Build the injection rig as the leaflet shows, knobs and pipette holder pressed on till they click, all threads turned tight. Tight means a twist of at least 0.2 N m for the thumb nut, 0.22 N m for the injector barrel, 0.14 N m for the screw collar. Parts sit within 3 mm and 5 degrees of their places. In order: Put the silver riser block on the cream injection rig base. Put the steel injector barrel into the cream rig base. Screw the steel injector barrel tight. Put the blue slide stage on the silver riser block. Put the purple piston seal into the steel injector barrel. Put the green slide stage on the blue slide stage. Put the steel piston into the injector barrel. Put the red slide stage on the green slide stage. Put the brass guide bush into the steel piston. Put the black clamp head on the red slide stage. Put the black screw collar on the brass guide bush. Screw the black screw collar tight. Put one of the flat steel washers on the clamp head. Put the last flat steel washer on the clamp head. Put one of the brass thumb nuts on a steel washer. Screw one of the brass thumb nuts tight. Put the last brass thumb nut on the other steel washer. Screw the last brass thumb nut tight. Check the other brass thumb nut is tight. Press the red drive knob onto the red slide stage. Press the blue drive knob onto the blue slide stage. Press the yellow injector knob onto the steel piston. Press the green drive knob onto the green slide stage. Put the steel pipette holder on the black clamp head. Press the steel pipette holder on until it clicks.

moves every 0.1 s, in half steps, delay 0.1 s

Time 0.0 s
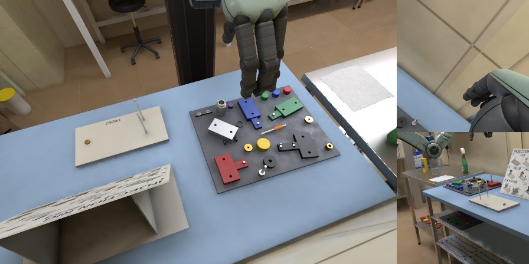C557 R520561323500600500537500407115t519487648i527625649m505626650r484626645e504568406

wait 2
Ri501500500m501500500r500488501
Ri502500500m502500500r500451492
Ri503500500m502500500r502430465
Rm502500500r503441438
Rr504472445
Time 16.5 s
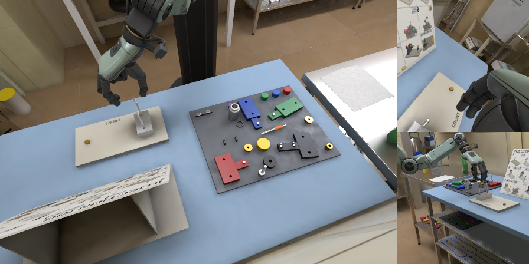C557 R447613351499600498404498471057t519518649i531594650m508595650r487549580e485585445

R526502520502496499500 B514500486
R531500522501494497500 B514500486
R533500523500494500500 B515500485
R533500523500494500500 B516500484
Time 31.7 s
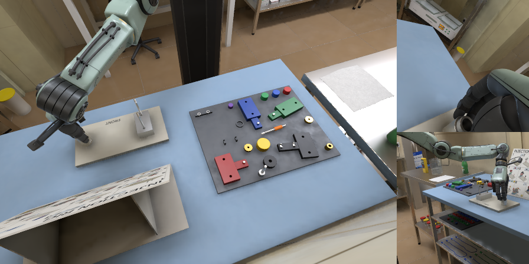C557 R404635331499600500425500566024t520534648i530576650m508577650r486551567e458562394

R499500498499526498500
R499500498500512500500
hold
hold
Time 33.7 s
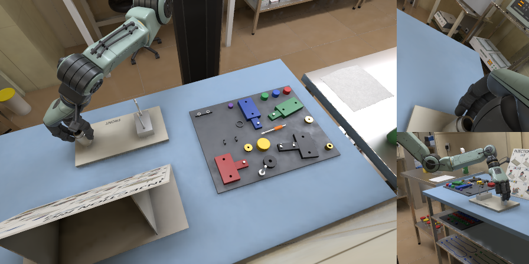C557 R405635331500600501400500492036t520528648i531584650m509584650r487548579e465585417

R499502503498432501500
R501502502499434498500
R501500502499436498500
R498500501497438499500
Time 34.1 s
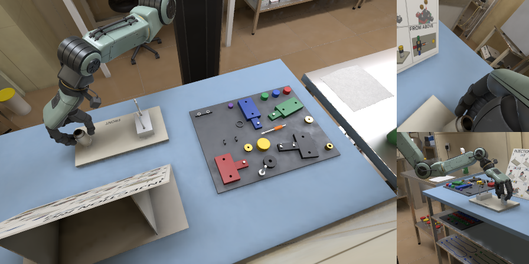C557 R405635331500600501417500444036t520528649i531584650m509584650r487548580e464590428

R498500501497440499500
R498502501497440499500
R497500499497440499500
R497500499499440498500
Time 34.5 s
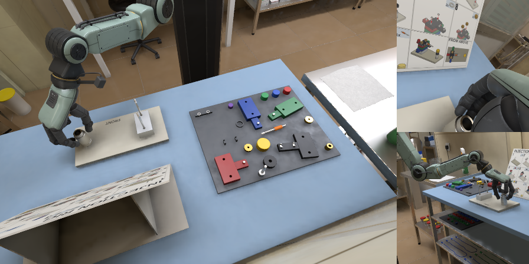C557 R405635331499600500452500413036t520528649i531584650m509584650r487548580e460591432

R499500498499440498500
R500500500499438498500
R498500501501438497500
R497500499501438497500
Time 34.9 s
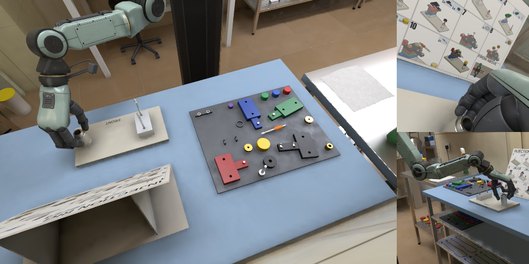C557 R404635331499600500497500400036t520528648i531584650m509584650r487548580e453588429

R499500498499434498500
R498500501499432498500
R498498501501432497500
R499498498501440497500
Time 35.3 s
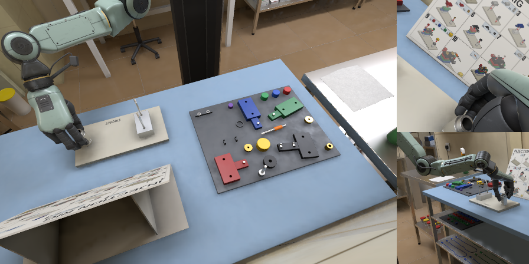C557 R404635331499600499547500412036t520528648i531584650m509584650r487548580e442578421

R499498498501452497500
R500500500501456497500
R500498500501458497500
R500498500502462499500
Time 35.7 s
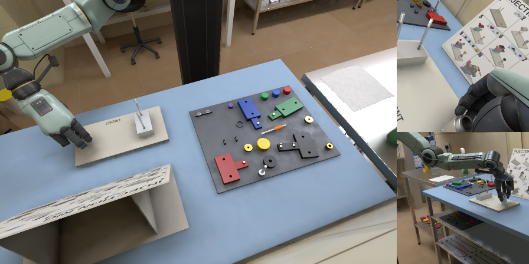C557 R404635331500600499576500435036t520528649i531584650m509584650r487548580e433566412

R500498500500478500500
hold
hold
hold
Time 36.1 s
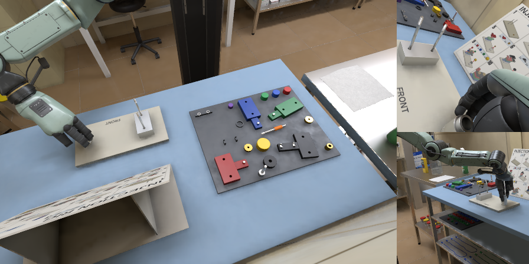C557 R404635331500600499582500442036t520528648i531584650m509584650r487548580e431561409

Rt500502500i500498500m500497500
Rt500505500i500495500m500494500
Ri500495500
Rt500504500i500495500m500494500
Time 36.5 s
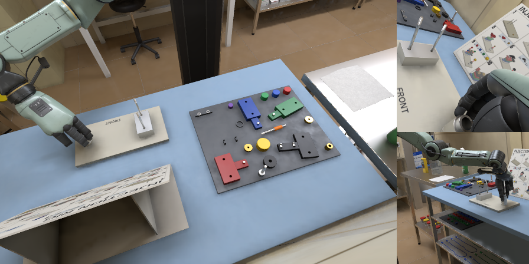C557 R404635331500600500582500442029t520532649i531580650m509579650r487548580e431561409

Rt500499500i500495500m500494500
Rt500501500i500499500m499499500
Rt501508498i499497499m499497498r500500498
Rt501516496i499495498m499494497r500500496
R500500500500504500500t502519495i499492497m500492496
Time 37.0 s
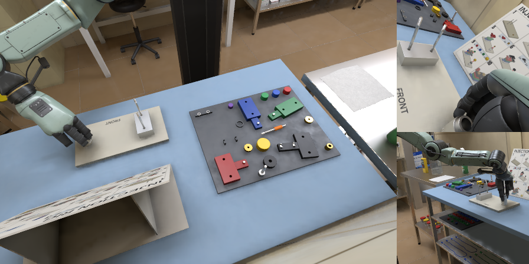C557 R404635331500600500582500442026t520532649i531578650m508577650r487548579e431561409

R500500500500520500500r500500496
R501498502500536500500i499491498m500491497r500500497
R501498502500542500500r500500497
R501498502500542500500r500501497
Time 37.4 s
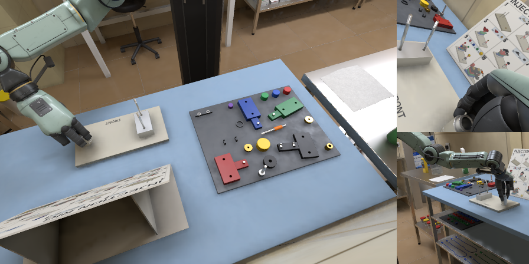C557 R404635331500600500569500428024t519533648i531577650m508576650r487548574e436571415

R501500502500550500500r500501497
R503500501500562500500
R503500501500570500500r500501497
R503500501500570500500
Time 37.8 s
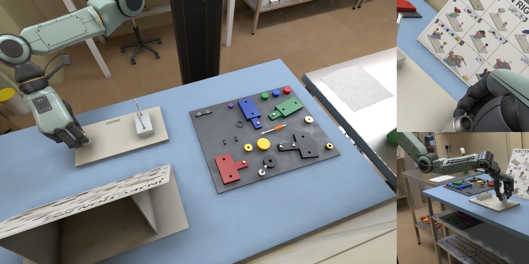C557 R404635331500600500533500406024t519533648i531577650m508576650r487549570e446583425

R503500501501566502500
R503500501501564502500r500502499
R504500500500562500500
R504500500500560500500
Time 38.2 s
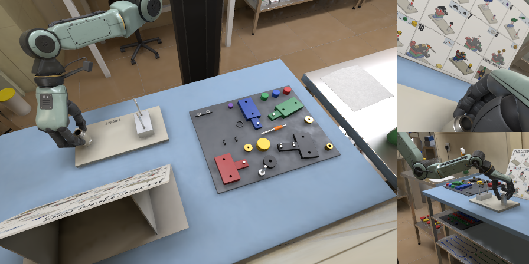C557 R404635331501600500482500402024t519533648i531577650m508576650r487551568e456590431

R504500498501560502500
R504500498501560502500
R504500498501560502500
R504500498503560501500
